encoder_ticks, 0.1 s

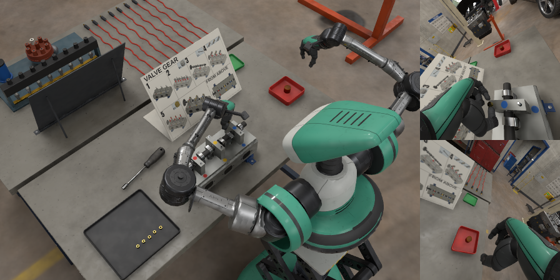R joints 110 87 -75 114 -103 86 -140, 472 -399 251, 0 0 -100, 97 -25 0, 23, tips 15 21 125, 15 73 125, 6 44 74, -10 40 66, -21 39 59. L joints 117 38 -103 104 101 -49 5, 496 -3 153, -1 0 -100, -50 86 1, 8, tips 18 -31 106, 18 -64 108, 6 -44 74, -10 -40 66, -22 -40 59. Torso joints 226. Base. Camera -263 698 1404, 47 -38 -80, -65 -76 -2
3297,3035,1193,3346,876,3024,456,23,15,21,125,15,73,125,6,44,74,-10,40,66,-21,39,59,3384,2475,876,3230,3202,1492,2110,8,18,-31,106,18,-64,108,6,-44,74,-10,-40,66,-22,-40,59,226,0,0,2048

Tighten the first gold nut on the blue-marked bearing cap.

3297,3035,1192,3346,876,3024,456,23,15,21,125,15,73,125,6,44,74,-10,40,65,-21,39,60,3463,2450,808,3301,3012,1472,2535,8,18,-30,107,18,-64,108,6,-44,74,-10,-40,66,-21,-40,59,226,0,0,2048
